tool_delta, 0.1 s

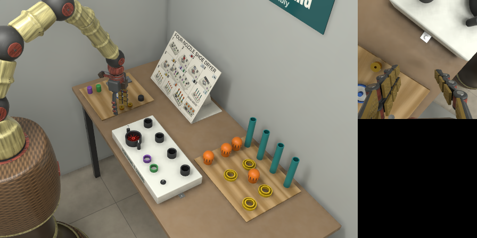R -236 1296 1451, 0 100 -1, -33 -1 -94, 69. Base. Camera 2144, 3 69 73, 100 -4 0

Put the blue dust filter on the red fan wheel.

R504499502500499500500 B522492500
